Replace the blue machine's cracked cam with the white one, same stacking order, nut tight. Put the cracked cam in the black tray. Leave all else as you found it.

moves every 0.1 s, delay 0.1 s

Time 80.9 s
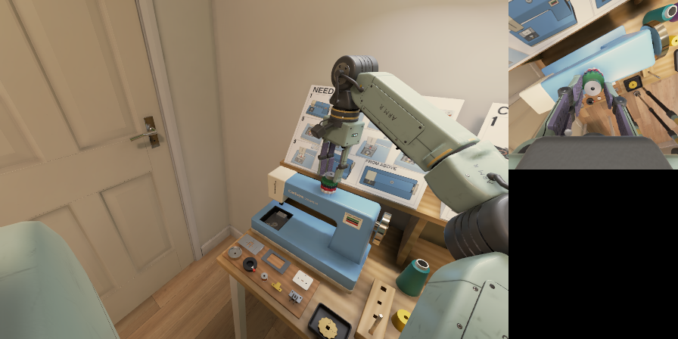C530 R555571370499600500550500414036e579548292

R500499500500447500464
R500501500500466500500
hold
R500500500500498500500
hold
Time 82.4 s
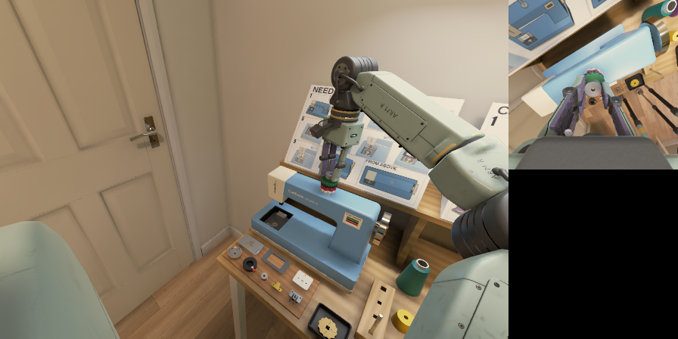C530 R555571371499600500527500404026e579545291

R500499500500559499500
R500499500500558500500
R500499500500559500500
R500499500500557500500
R500499500500558500500e498495497
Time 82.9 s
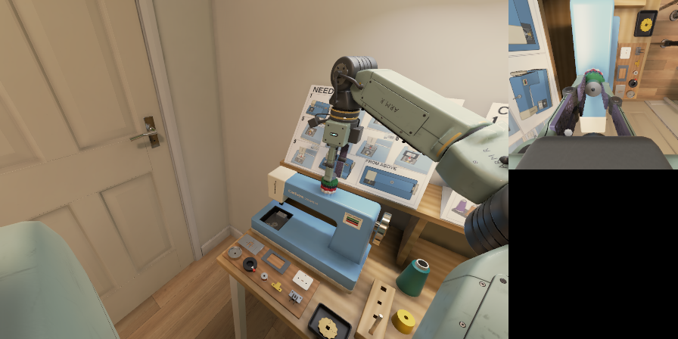C530 R555571371500600500427500432026e577540288

R500499499500557500500
R500499499500558500500e500500501
R500499499500558500500
R500499499500559500500e500501502
R499499499500557500500e500502502
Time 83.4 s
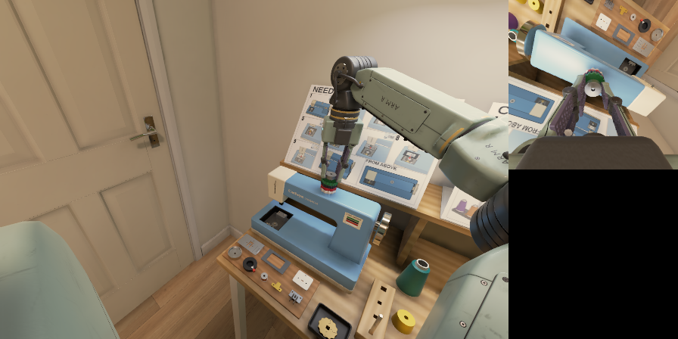C530 R555571371500600500405500533026e576538287

R499499499500558500500e500501501
R499499499500557500500e500500501
R499499499500558500500
R499499499500558500500e500501501
R499499499500559500500
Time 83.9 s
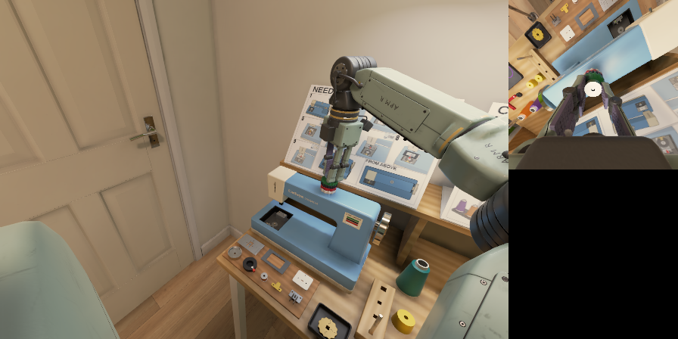C530 R555571371501600500485500599026e576537287

R499499499500557501500e501502501
R499499499500557501500e501501501
R499499499500555501500
R499499499500535500500
R499499500500512500500
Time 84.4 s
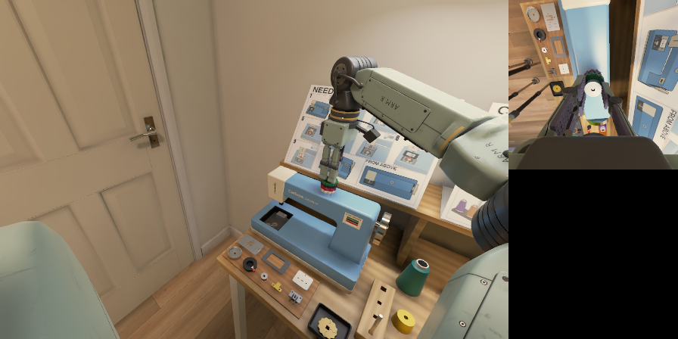C530 R555572371500600500576500565026e576537287

hold
hold
R499499500500500500510
hold
hold
hold
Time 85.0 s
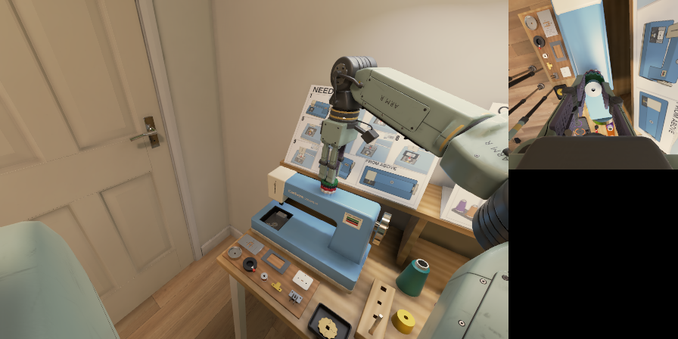C530 R555571371500600500579500561030e576536287

hold
hold
R500500499500487500500
R500500500500464500500
R501501500500448500500
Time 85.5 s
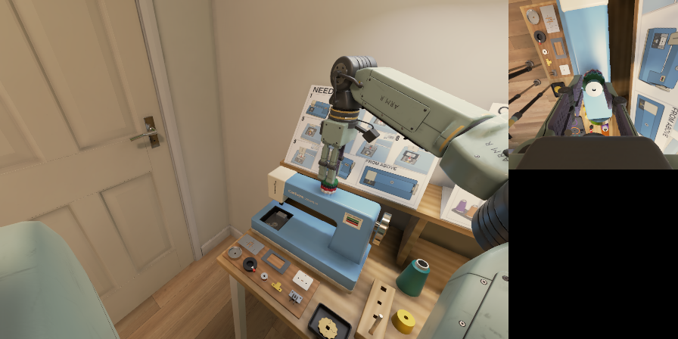C530 R555571370500600500569500572036e576537287

R500501500500442500500
R500500500500442500500
R499500500500442500500
R500500500499443500500
R500500500500442500500e503513506
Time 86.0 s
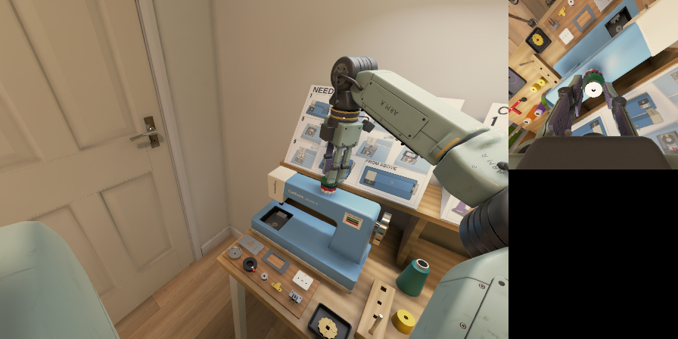C530 R555571370500600500469500595036e578542289

R500500500500442500500
R500500500500443500500
R500500500500443500500
R500500500500443500500e500499500
R500500500500442500500
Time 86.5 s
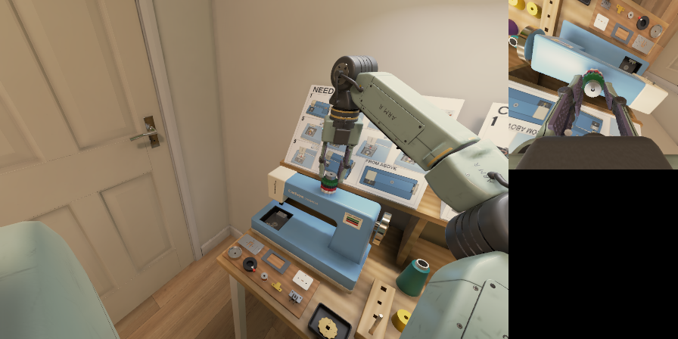C530 R555571370500600500401500517036e579548292

R500499500500443500500
R500500500500443500500e500499499
R500501500500442500500
R500500500500442500500
R500500501500442500500e499498499
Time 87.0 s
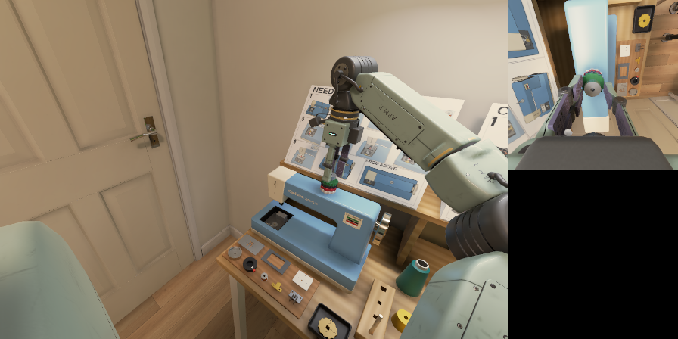C530 R555571370500600500438500422036e579548292

R500500501500442500500e499494497
R500499499500441500500
R500500500500443500500e500501500
R500500500500442500500e499497499
R500499500500442500500
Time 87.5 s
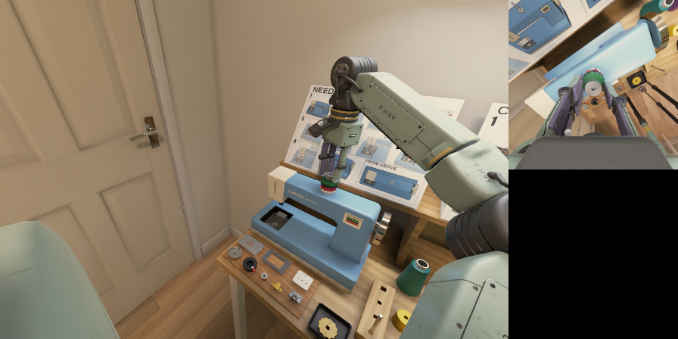C530 R555571371500600500541500409036e579548292

R500499500500443500500e500502501
R500501500500456500464e499495497
R500500500500478500500
hold
hold
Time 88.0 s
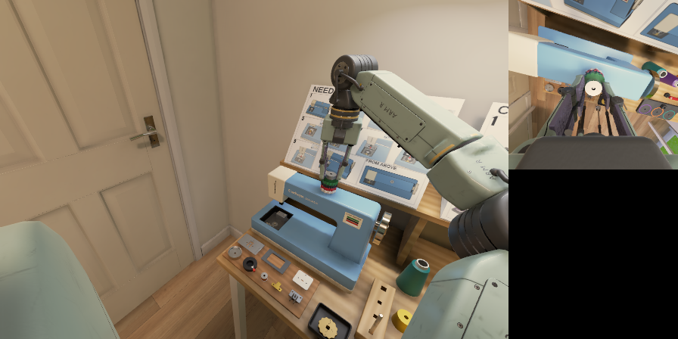C530 R555571370500600500591500460027e579546292

hold
hold
hold
hold
R500501500500513500500
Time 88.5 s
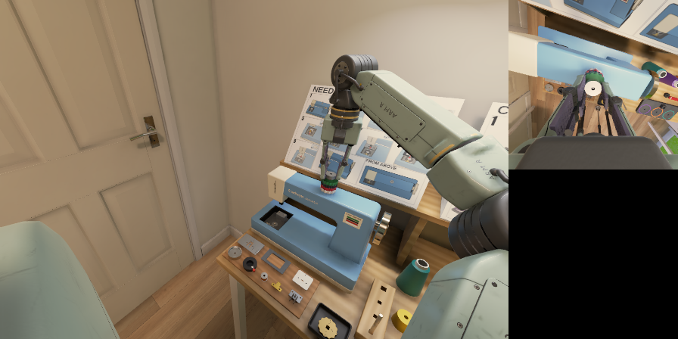C530 R555571370500600500591500459026e579546291

R500501500500536500500
R500501500500552500500
R500501500500557500500
R500501500500557500500
R500501500500559500500
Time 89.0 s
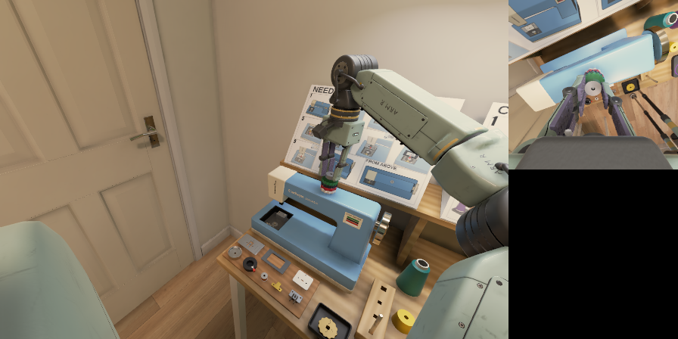C530 R555571371500600500536500407026e578543290

R500501500500558500500
R500501500500558500500
R500501500500557500500e499495497
R500501500500558500500
R500501499500557500500e501500500
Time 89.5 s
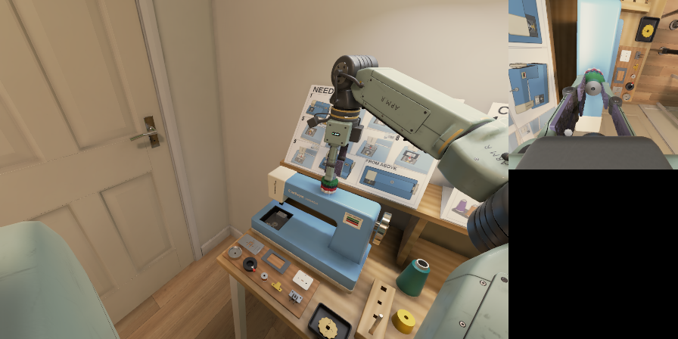C530 R555571371500600500435500424026e577538288

R500501499500557500500
R500501499499559500500e500501501
R500501499499558500500e500503502
R500501499499558500500e500501500
R500501499500558500500e501501501
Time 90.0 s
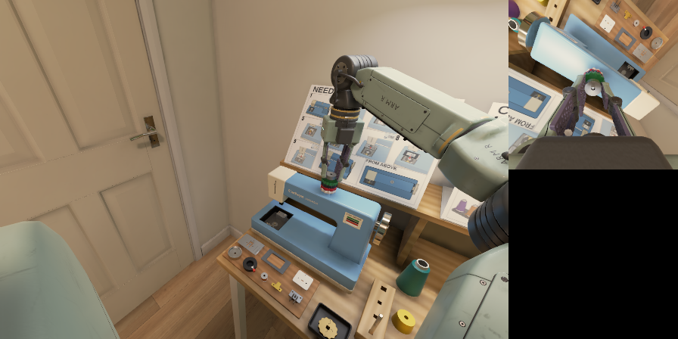C530 R555571371500600500402500522026e576538287

R499501499500558500500
R499501499499558500500e500502501
R499501499499558500500
R499501499500559500500e501503501
R499501499500558500500e502503501
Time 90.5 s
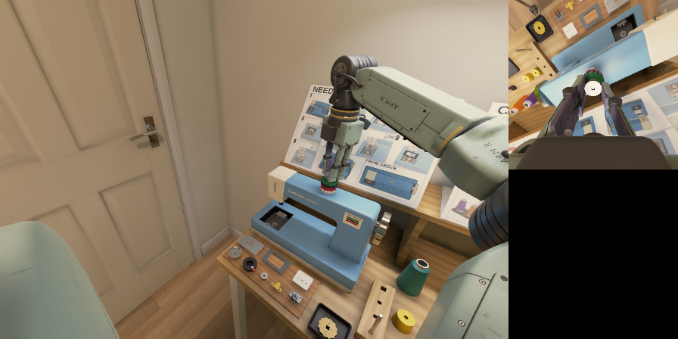C530 R555571371500600500474500597026e576537287

R499501499500557501500e501501500
R499501499500559501500e501501500
R499501499500559500500
R499501500500545500500
R499501500500522500500
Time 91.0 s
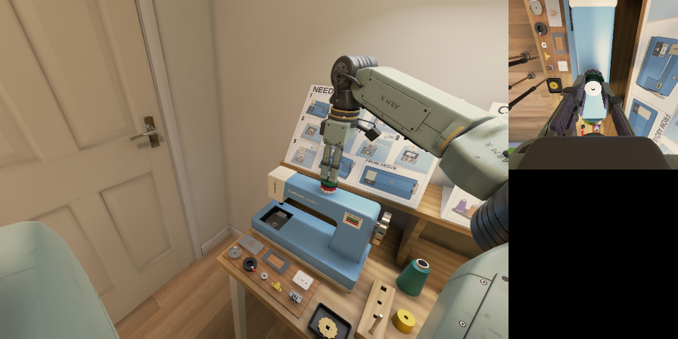C530 R555571371500600500572500570026e576537287

hold
hold
R499501500500500500510
hold
hold
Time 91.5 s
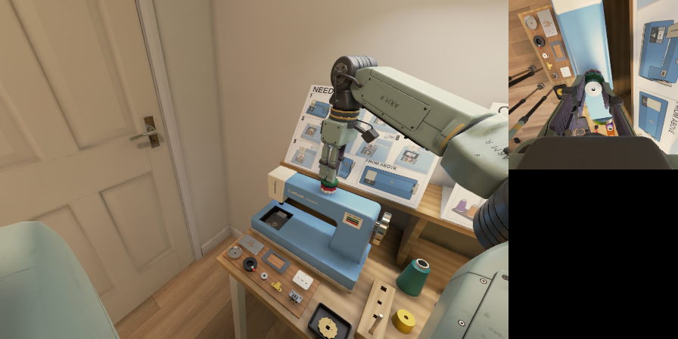C530 R555571371500600500579500561031e575536286

hold
R500499500500496500500
R500500500500475500500
R500500500500453500500
R500500500500443500500
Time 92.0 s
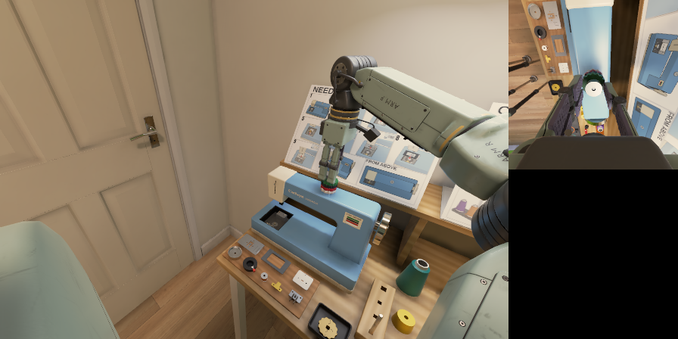C530 R555571370500600500561500579036e576537287

R500500500499442500500
R500500500499442500500
R500501500500442500500e504513507
R500501500500443500500
R500500500500441500500
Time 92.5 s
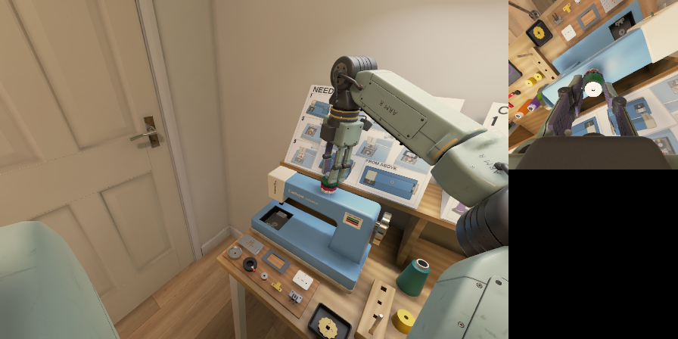C530 R555571370500600500458500591036e578543290

R500500500500442500500
R500500500500442500500
R500500500500442500500e501503501
R500500500500442500500
R500500500500441500500
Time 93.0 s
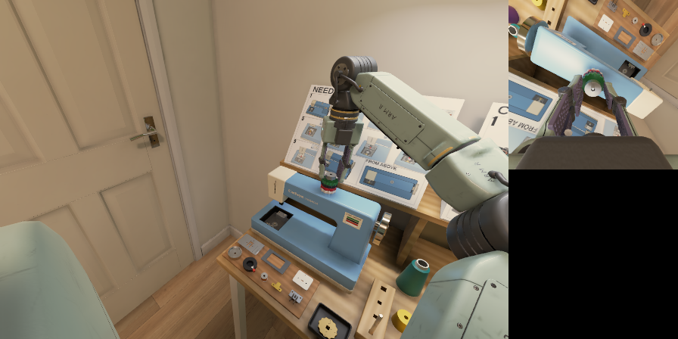C530 R555571370500600500400500505036e579547292

R500500500500442500500e500498499
R500500500500442500500e499494497
R500500500500442500500
R500500500500442500500e500501501
R500500500500442500500e500497499
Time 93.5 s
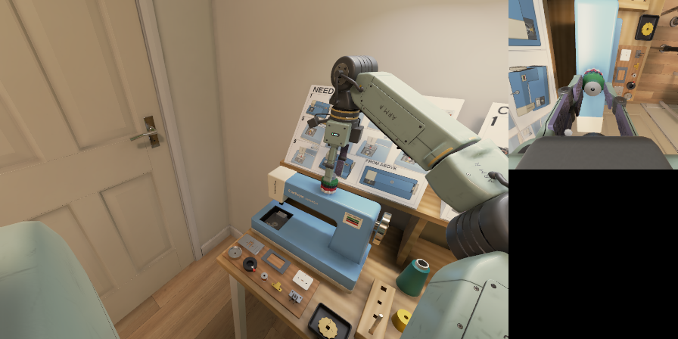C530 R555571371500600500450500414036e579548292

R500500500500442500500
R500500500500442500500e500502502
R500501500500442500500e499497499
R500500500500443500500
R500499500500443500500
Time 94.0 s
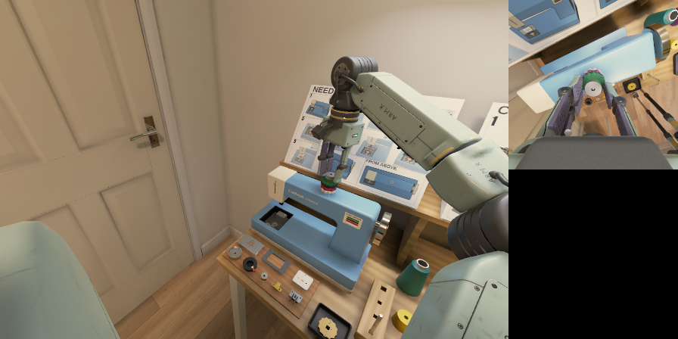C530 R555571370500600500553500415036e579547292

R500500500500441500500e500497499
R500501500500441500500
R500499500500446500464
R500500500500466500500
R500501500500487500500
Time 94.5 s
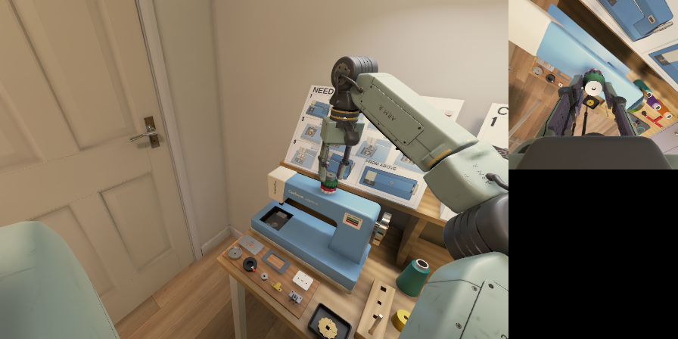C530 R555571371499600500600501501033e579549293

hold
R499500500500500500500
hold
hold
hold
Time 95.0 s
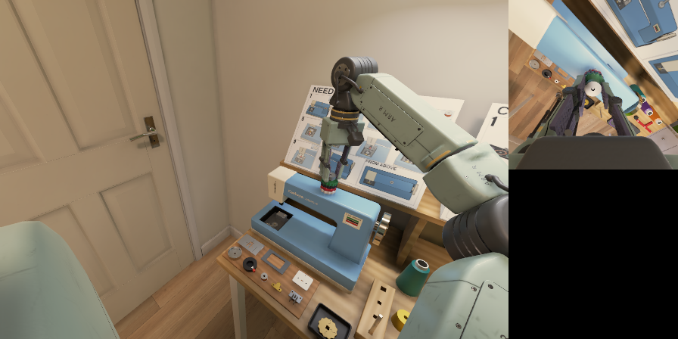C530 R555572371500600500600500506026e579549293

R499500500500504500500
R499500500500524500500
R499500500500546500500
R499500500500556500500
R499500500500558500500
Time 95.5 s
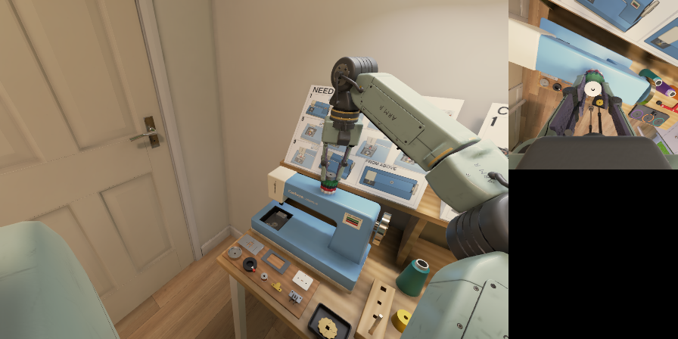C530 R555572371500600500592500461026e579548292

R499500500500557500500
R499500500500558500500
R500500500500559500500e496486493
R500500500500558500500
R500500500500558500500
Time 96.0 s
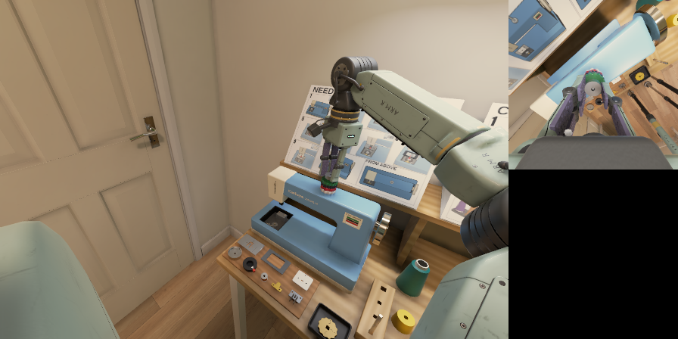C530 R555571371500600500509500400026e578542289

R500500500500558500500
R500500500500558500500e499497499
R500500500500559500500
R500500500500558500500e500502501
R500500500500558500500
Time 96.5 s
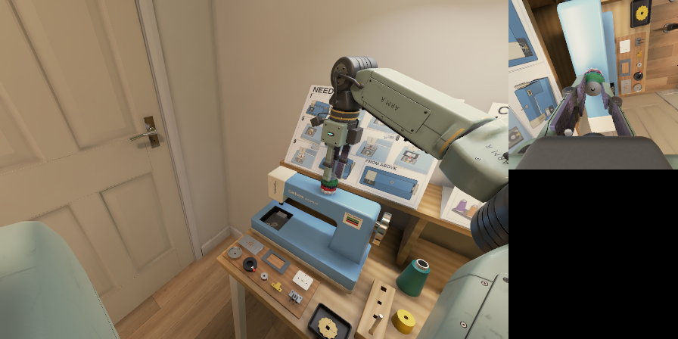C530 R555572371500600500416500446026e576538287

R500500499500557500500e501502501
R500500499500558500500
R500500499500557500500e500500501
R500500499499559500500e501503502
R500500499499558500500
